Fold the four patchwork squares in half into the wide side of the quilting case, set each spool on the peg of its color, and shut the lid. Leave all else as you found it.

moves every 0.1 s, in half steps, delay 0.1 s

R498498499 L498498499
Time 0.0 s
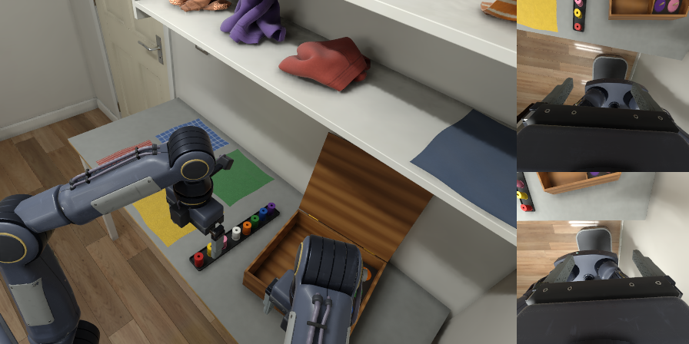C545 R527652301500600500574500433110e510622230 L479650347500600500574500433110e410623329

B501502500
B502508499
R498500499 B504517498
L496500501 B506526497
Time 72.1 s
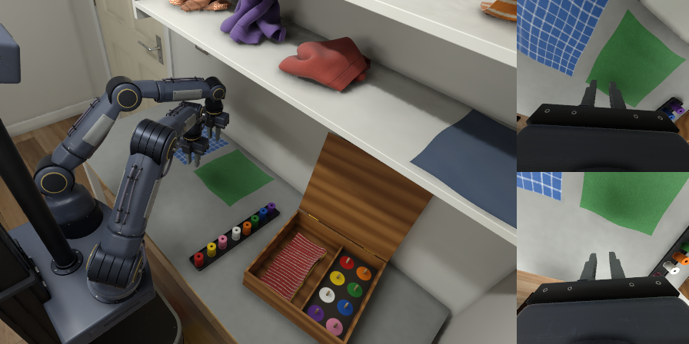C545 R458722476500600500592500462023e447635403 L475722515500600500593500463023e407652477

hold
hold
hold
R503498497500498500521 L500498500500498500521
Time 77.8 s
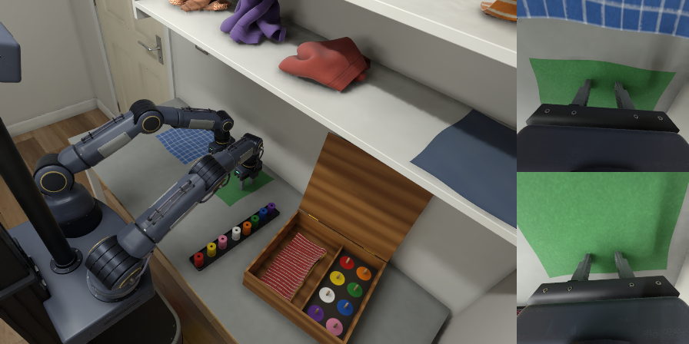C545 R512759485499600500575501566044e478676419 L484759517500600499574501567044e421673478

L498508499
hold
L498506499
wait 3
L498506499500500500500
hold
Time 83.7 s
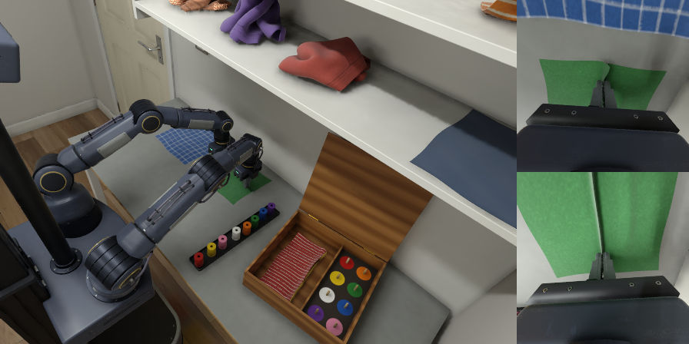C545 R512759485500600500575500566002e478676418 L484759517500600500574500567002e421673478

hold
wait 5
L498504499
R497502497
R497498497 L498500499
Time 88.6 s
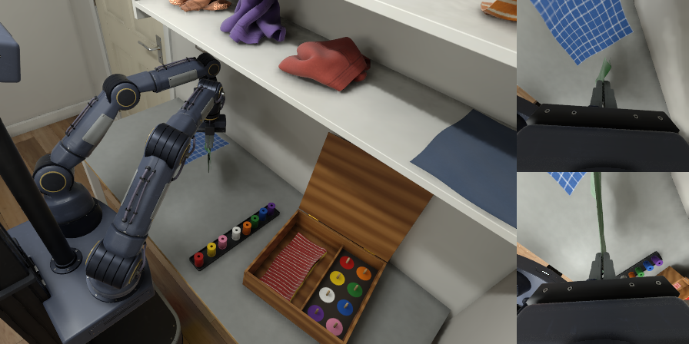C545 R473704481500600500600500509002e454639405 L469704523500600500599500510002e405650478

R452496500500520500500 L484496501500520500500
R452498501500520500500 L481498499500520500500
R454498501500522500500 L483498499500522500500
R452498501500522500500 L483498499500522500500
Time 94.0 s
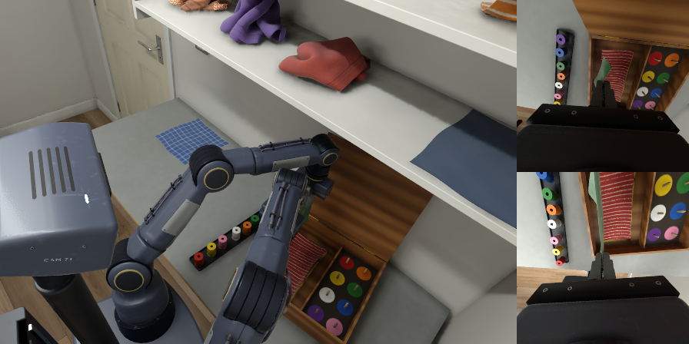C545 R531703384500600500579500439002e508634309 L556703417499600500580500440002e483642390

hold
hold
hold
hold
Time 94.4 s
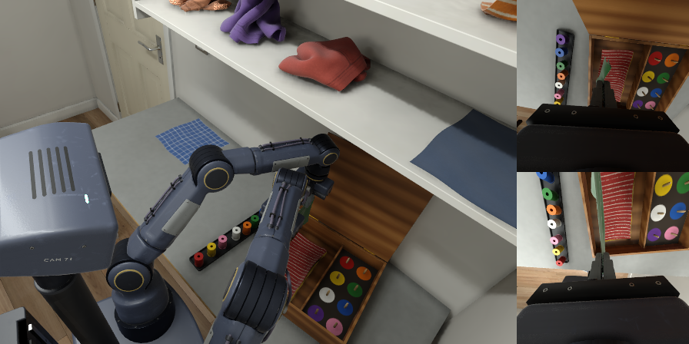C545 R531703384500600500579500439002e508634309 L556703417499600500580500440002e483642390

hold
hold
hold
R498502499 L498500499
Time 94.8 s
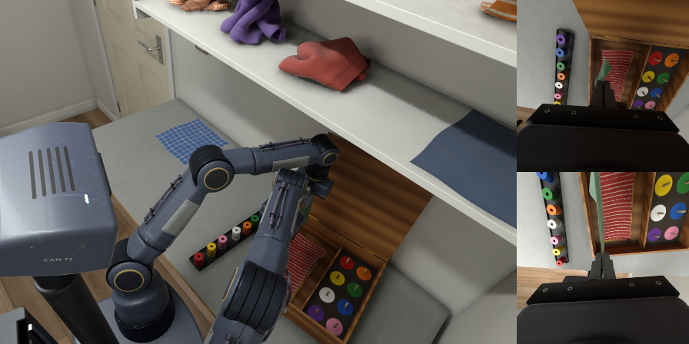C545 R531703384500600500579500439002e508634309 L556703417499600500580500440002e483642390

R498504499 L496504499
R496510501 L496510501
R494514502 L495514504
R493522504 L493522504
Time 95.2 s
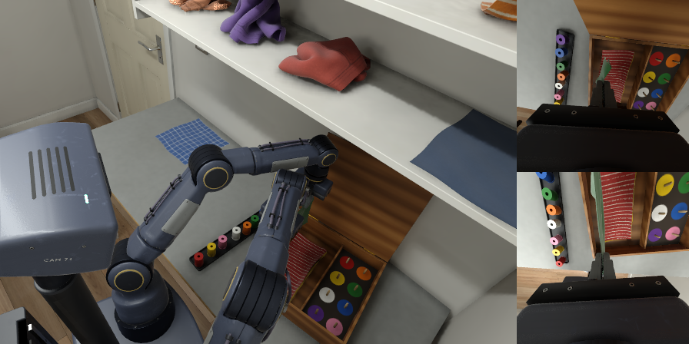C545 R530705384500600500579500439002e508635310 L556705418500600500580500440002e482642391

R493526504 L493526504
R493532504 L493530504
R495532504 L495532504
R494532502 L495532504
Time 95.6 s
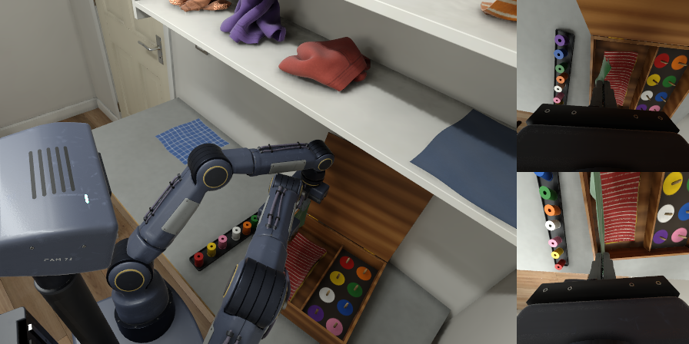C545 R529711386500600500579500439002e508636311 L555711419499600500580500441002e482642392

R496534501500498500500 L496532501
R498534499 L496534501
R498532499 L498532501500498500500
R498530499 L498530501
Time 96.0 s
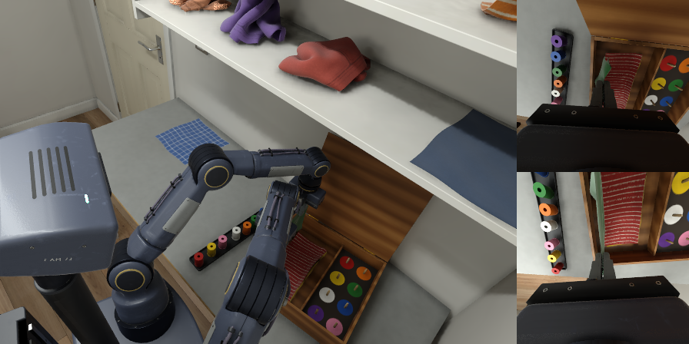C545 R528718386499600500580500440002e509637313 L554718420499600500580500440002e482643393

R499532498 L498530501
R501532496 L499532498
R503532495 L501532496
R506530492 L506530492
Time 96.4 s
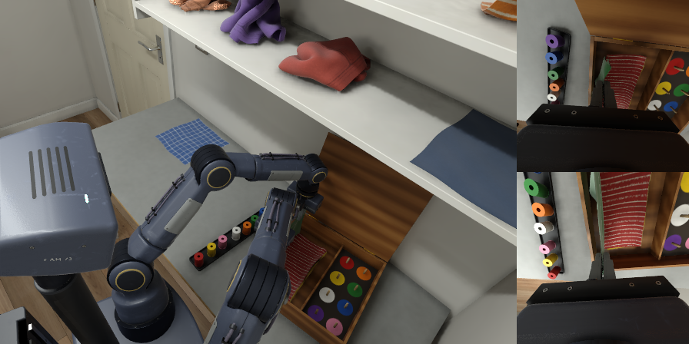C545 R529725386500600500580500440002e509639315 L554725420499600500581500441002e483645394

R511530488 L511528488
R514524485 L516524485
R518520482502500501500 L520520482502500501500
R521518479503500503500 L522518481
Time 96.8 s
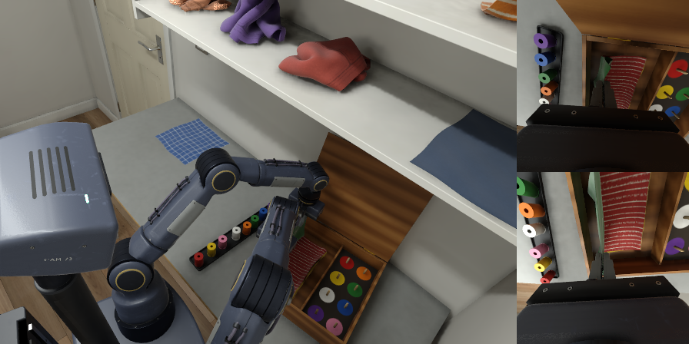C545 R531731384499600500580500440002e511640316 L557731418499600500581501441002e486647393

R523516479504500505500 L523516479505500503500
R523516479504500505500 L523516481506500505500
R523518479506500507500 L523518481506500507500
R523518479506500507500 L522520481506500507500
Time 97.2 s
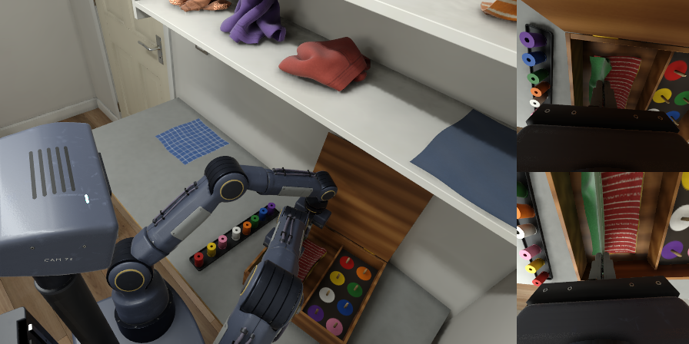C545 R536735381496600503580505440002e515640313 L562735414496600503581505441002e492651391

R522518481507500508500 L520518482507500508500
R520520482507500508500 L520520482507500508500
R520524482507500508500 L522522481507500508500
R518522482507500508500 L520522484507502508500
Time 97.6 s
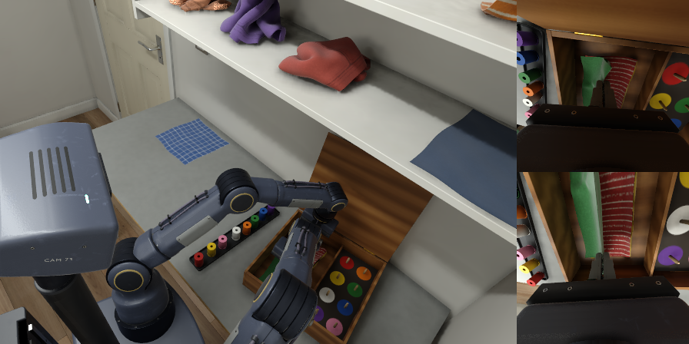C545 R541739377490599507580512441002e521642309 L566739411490599507580512442002e499657387

R518522484507502510500 L518522484507500508500
R518522482507500508500 L518522484507500508500
R518524482505500509500 L518522484507500508500
R518524484504500507500 L518522484506500507500
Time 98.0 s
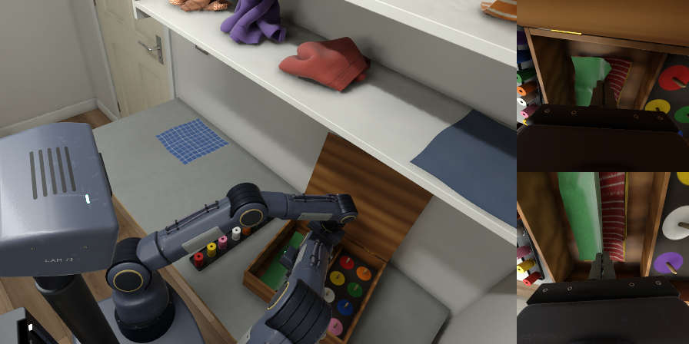C545 R545744374484598512578520441002e527644306 L571744407483598511579520442002e506666383

R518524484504500505500 L516524485506500505500
R514522485506500505500 L515524487505500503500
R513520488 L511522488503500503500
R509518489 L510518491
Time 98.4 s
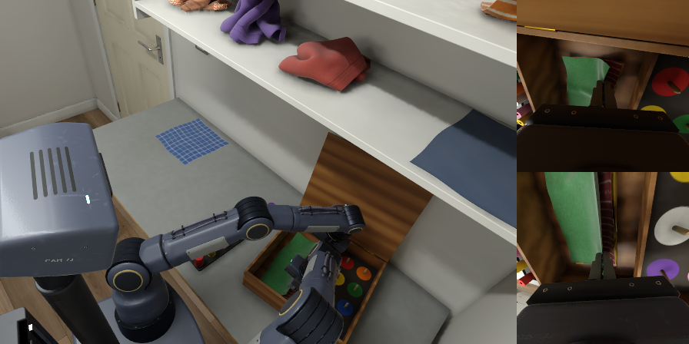C545 R549749371480597515577526442002e533647304 L575750405480597515578525443002e511675380

R506514492501500502500 L507514494
R505508494 L503508495
R503504497 L501504496
R499502498 L499500498
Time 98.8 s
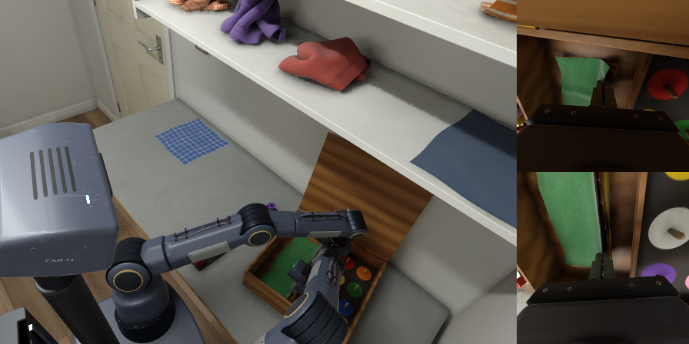C545 R551752370479596516577527442002e535649303 L576752403479597515578526443002e513680379

hold
R498498499
hold
R498498499500500500521 L498498501501500502521
hold
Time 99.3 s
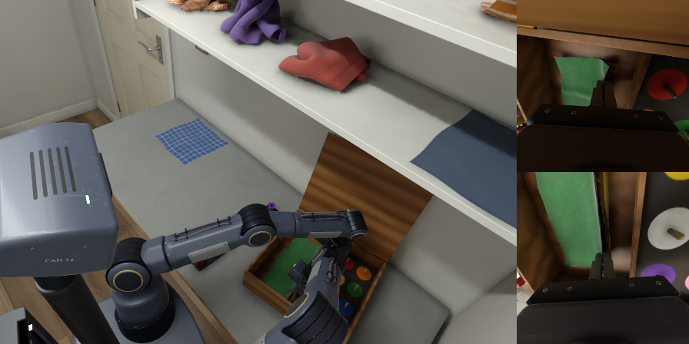C545 R551753369479596516577527442002e535649303 L576753403479597515578526443002e513681378

L498500499
hold
hold
hold
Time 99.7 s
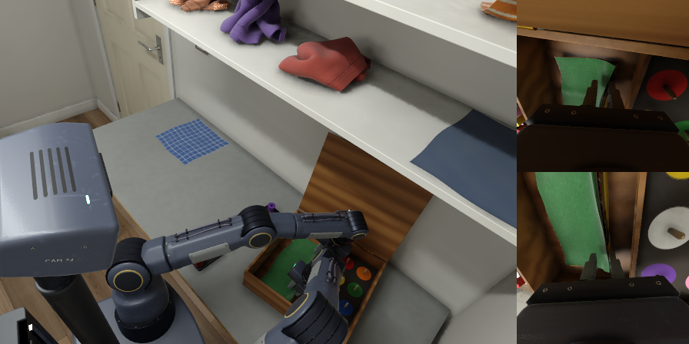C545 R551753369479596516577527442023e535649303 L576753403478596515578527443023e513682378

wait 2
R500498500499500498500 L498498499499500498500
R505498494499500496500 L503498495499500496500
R510498491496500495500 L508498491496500495500
R511498488496500495500 L509498489496500495500
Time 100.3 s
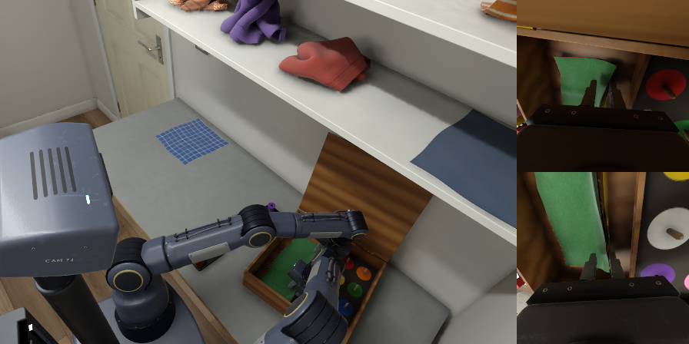C545 R551753369480597515577525442023e535649303 L577753403479597515578525443023e513681378

R510498491496500495500 L508498491496500495500
R508498491496500493500 L508496491496500493500
R506496492494500493500 L506496492496500493500
R505490494496500493500 L504490493496500493500
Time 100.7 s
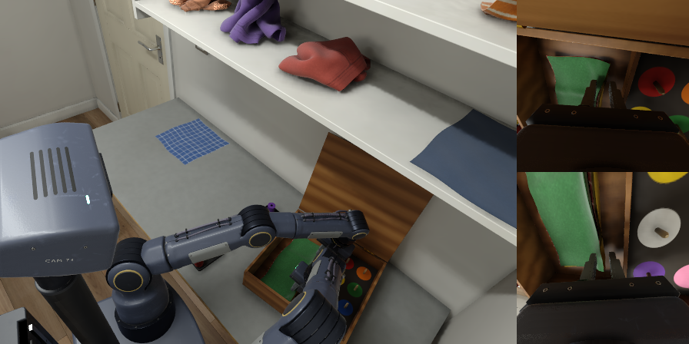C545 R554752367483598513578521441023e534648304 L579752401483598512579521443023e513681379

R505484496496500495500 L503484495496500495500
R501480498496500495500 L501478498496500493500
R499478498494500493500 L498478499494500493500
R496468501493500492500 L494468502493500492500
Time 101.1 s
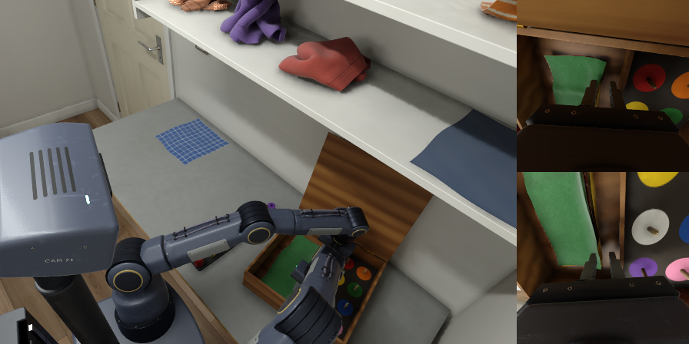C545 R555750366487599510579516441023e532646304 L580750400488599509580516442023e512678379

R494460502493500492500 L492460502493500492500
R492452502493500492500 L490450503493500492500
R489446505493500492500 L488444503494500493500
R486442508496500493500 L485442506496500495500
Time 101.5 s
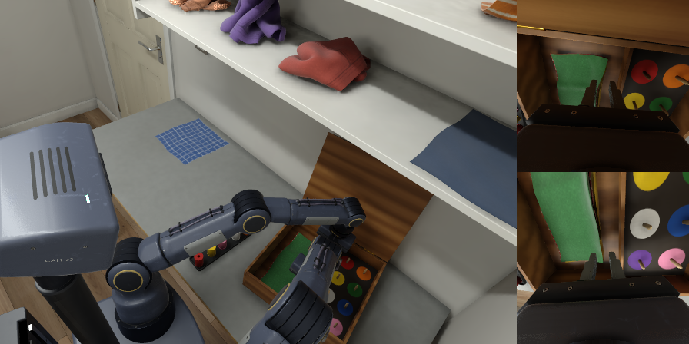C545 R554742367493600505580508440023e526642305 L580742401494600504581508441023e508669382

R480440510496500495500 L482440509496500495500
R478444509497500497500 L476444511496500495500
R476448511497500497500 L474448512497500497500
R476458511497500497500 L476456511497500497500
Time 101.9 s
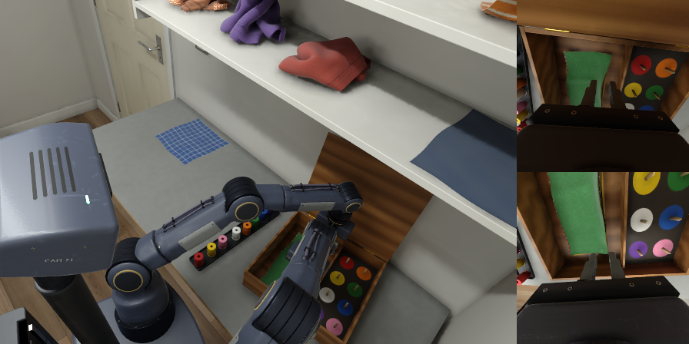C545 R551730369497600502580503440023e521638304 L576730403498600502581503441023e502660384

R480466510 L479466508
R485476506499500498500 L483476507
R488484503499500498500 L488484503
hold
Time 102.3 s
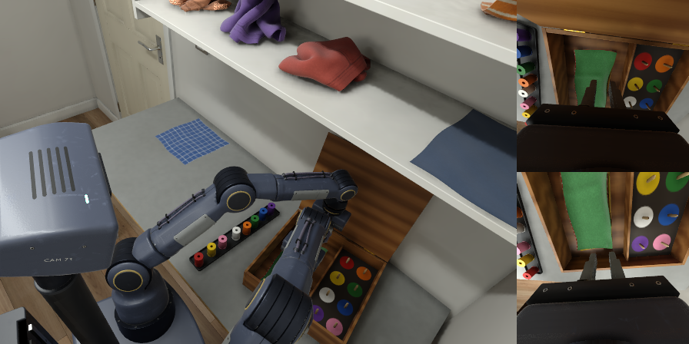C545 R547723371499600501580501440023e517636304 L572723405499600500581501441023e497654386

R498496499 L496496501499500498500
hold
hold
L499498496
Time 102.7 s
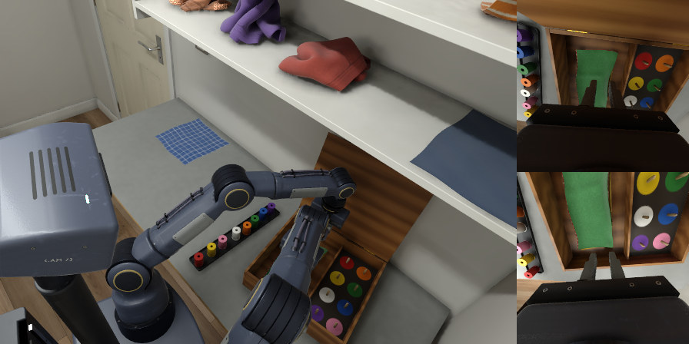C545 R546722371500600500580500440023e516636304 L572722406500600500581500441023e496653386

hold
L499498496
R499500498 L499498496
hold
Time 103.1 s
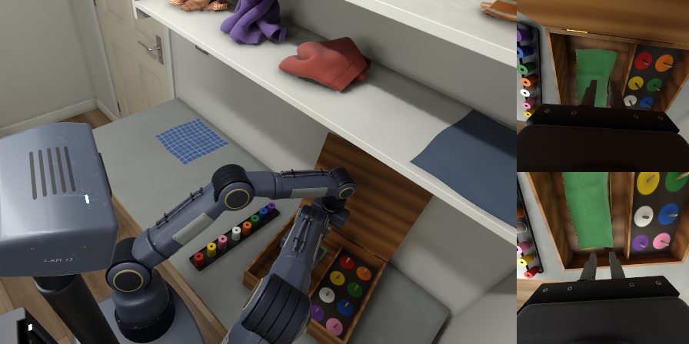C545 R546722371500600500580500440023e516636304 L572722405500600500581500441023e496653386

hold
hold
B500501500
B499505501
B498512502
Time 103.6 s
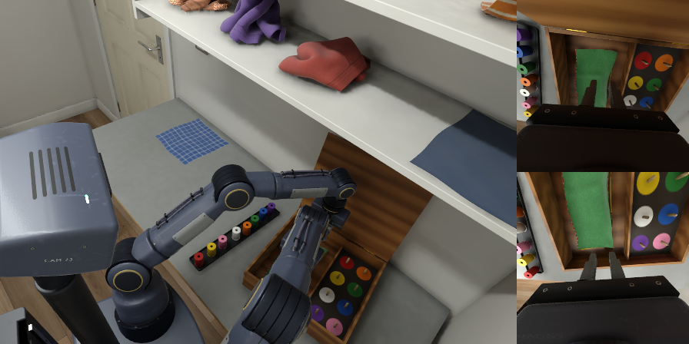C545 R546722371500600500580500440023e516636304 L572722405500600500581500441023e496653386

B498518503
B497525504
B496530505
R498498501 B494536506
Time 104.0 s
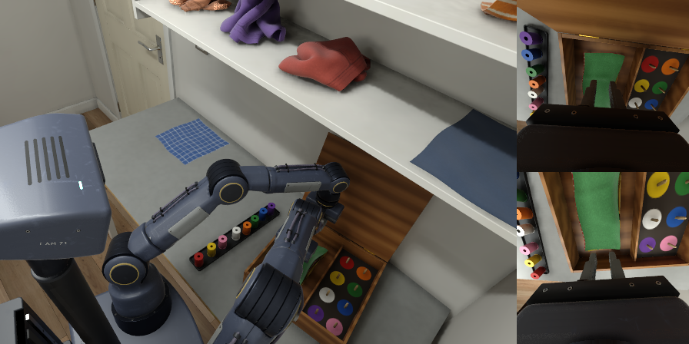C545 R542722378500600501580501440023e512636310 L567722412500600500581500442023e492653392

B494542508
B493548509
B492553509
B492556510
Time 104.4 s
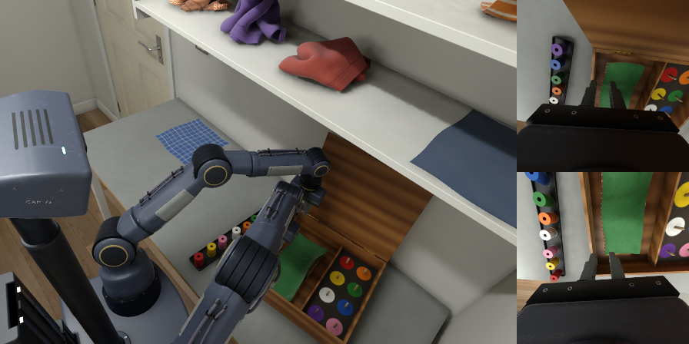C545 R531722394500600501582501442023e502636326 L555722428500600500583500444023e480653407

B491560511
B491565512
B490567512
B490571512
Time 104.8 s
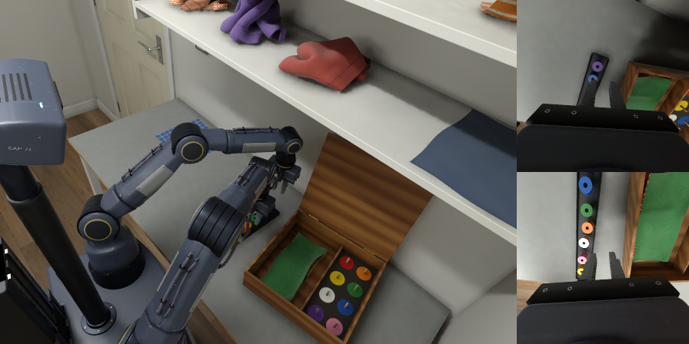C545 R513722417500600500583501445023e487636348 L536722452500600500584500446023e462653428

B489573512
B489574513
B489574514
B489575513
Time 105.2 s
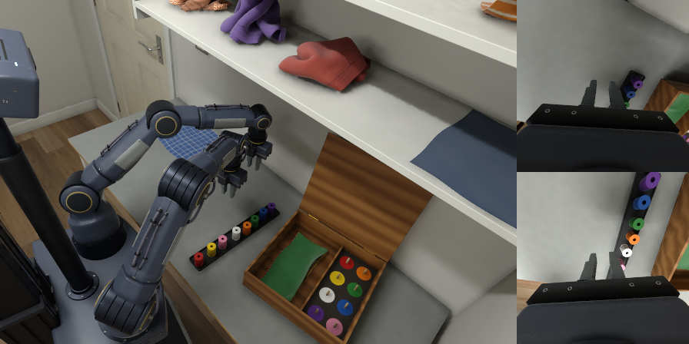C545 R491722444500600500585500448023e468636374 L513722480500600500586500449023e439653453

B489577513
B488576513
B489574514
B489573513
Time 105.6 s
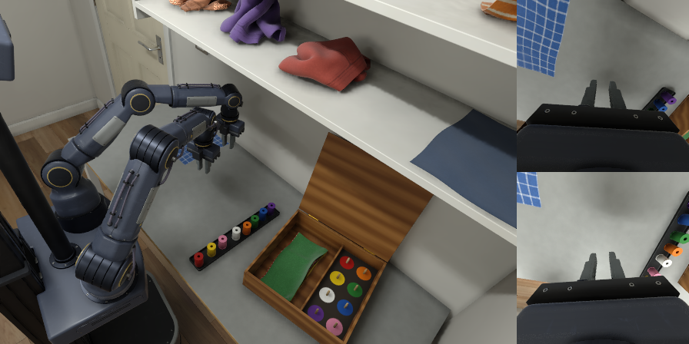C545 R467722471500600500587500451023e446636400 L487722508500600500588500453023e415653479

B490570512
B490568512
B490565512
B491561511
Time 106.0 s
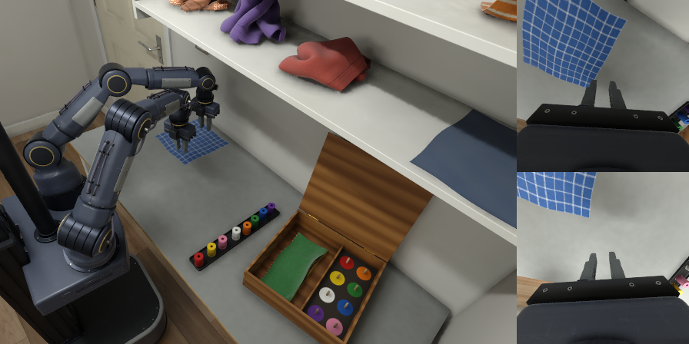C545 R443722496500600500589500454023e425636425 L462722534500600500590500456023e391653502

B492557510
B492554509
B493550509
B494543508
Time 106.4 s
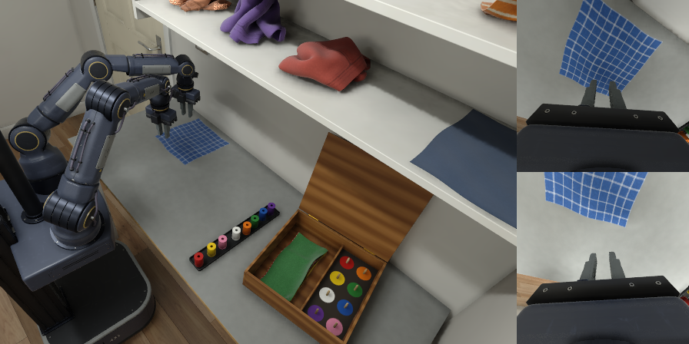C545 R423722516500600500590500457023e407636444 L441722554500600500591500459023e371653520

B495538507
B495531505
B496527504
B497521504
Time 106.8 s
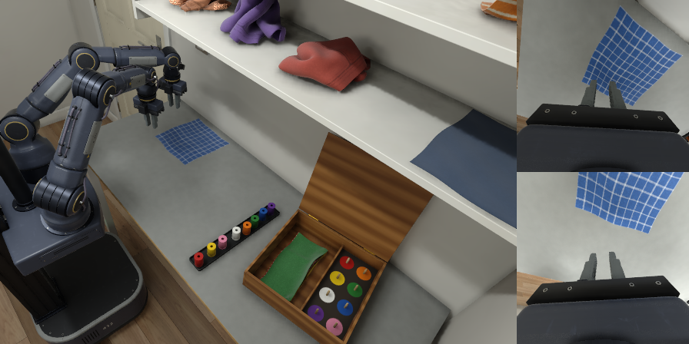C545 R409722529500600500591500459023e395636457 L426722568500600500592500461023e357653532

B498514503
B499507501
hold
hold
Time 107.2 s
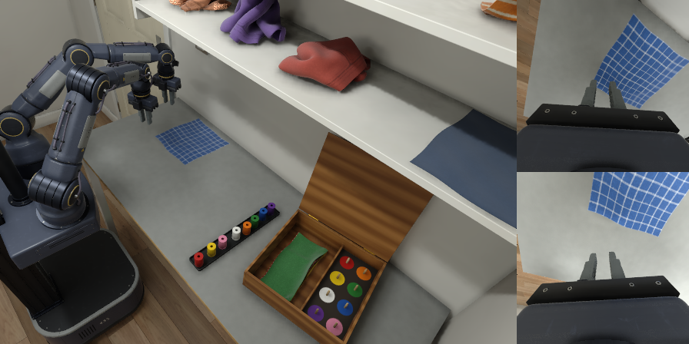C545 R403722534500600500591500460023e390636462 L420722573500600500592500461023e351653537

hold
hold
R503498497500498500521 L499498498500498500521
R510498497500494500500 L502498499500494500500
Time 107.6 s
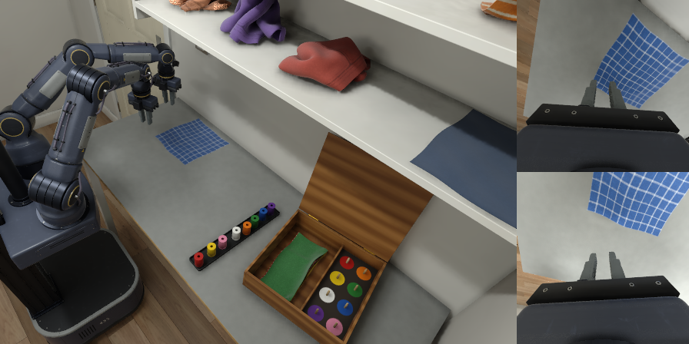C545 R404722534500600500591500460023e390636462 L421722573500600500592500461023e351653537

R520500496500488500500 L502500501500488500500
R527502494500484500500 L503502503500484500500
R540506493500478500500 L506506505500478500500
R548510494500472500500 L510510505500472500500
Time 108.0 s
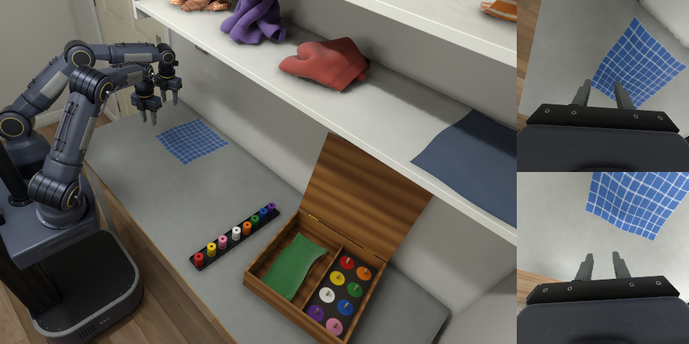C545 R408722534500600500594500467043e392636461 L421722573500600500595500468044e352654537

R557516496500468500500 L512514505500468500500
R562520496500466500500 L510520505500464500500
R563524496500464500500 L509524503502464499500
R560526499502464499500 L511526501502464499500
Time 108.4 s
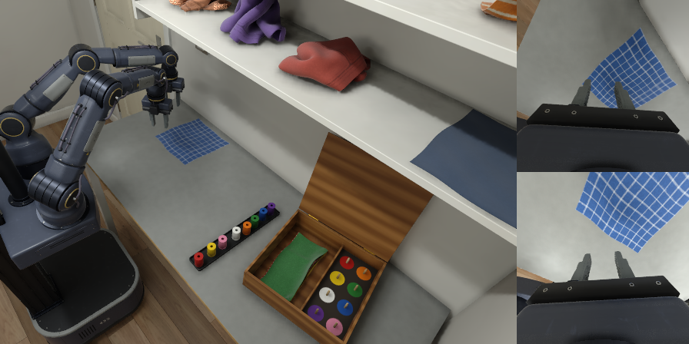C545 R419726533499600500599501488044e399640462 L424726575500600499600500490044e356658537

R563528502502464499500 L510528499500464500500
R561528503500464500500 L510528499500466500500
R564530504499464498500 L510528497500464500500
R562530507501464498500 L511528495500464500500
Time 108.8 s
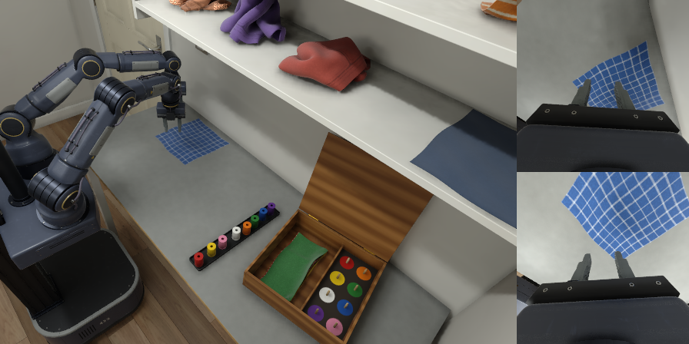C545 R432732534499600500599501514044e407647464 L426732575500600500599501516044e358662537

R561530509502464499500 L510528493500464500500
R563530509500464500500 L512530490502464499500
R560528512500466500500 L514528490501466498500
R558528512499464498500 L511530488499466498500
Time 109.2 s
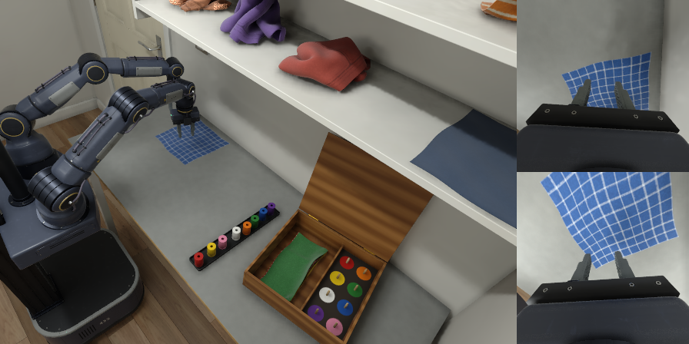C545 R445738536499600500592501539044e414656467 L429738574500600500591500541044e361666536

R551528512501468498500 L510528491500468500500
R545528512502472499500 L509528489500470500500
R534526511502478499500 L509526489500478500500
R525526507500484500500 L506524492500484500500
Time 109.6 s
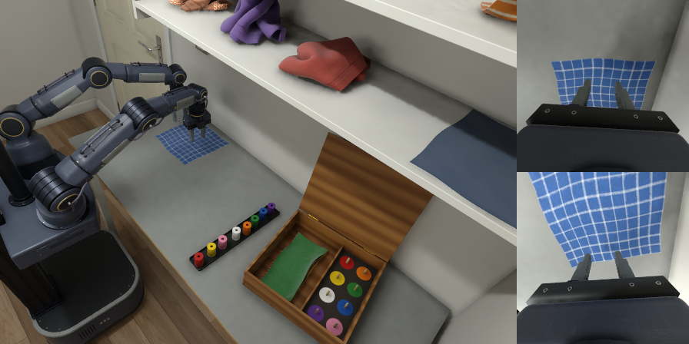C545 R457744538499600500580501559044e419668472 L432744572500600500579500561044e364669535

R514520504499490498500 L503520495500490500500
R506514500 L499514498
R502508499 L498510499500498500500
R499506498500500500500 L498506499
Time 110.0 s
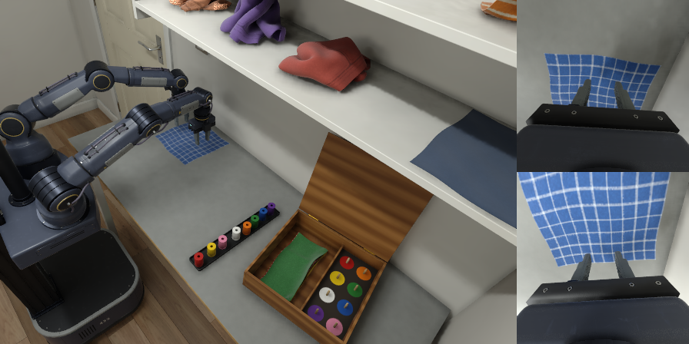C545 R461749540500600500575501566044e420674474 L433749571500600500574500567044e366672534

hold
hold
hold
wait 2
R496498499 L494498500
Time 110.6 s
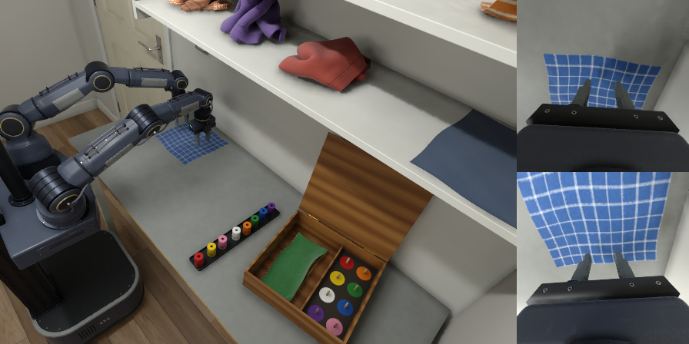C545 R461750540499600499575501566044e420675474 L433750571500600500574500568044e366673535

hold
hold
hold
R499506498 L498508499
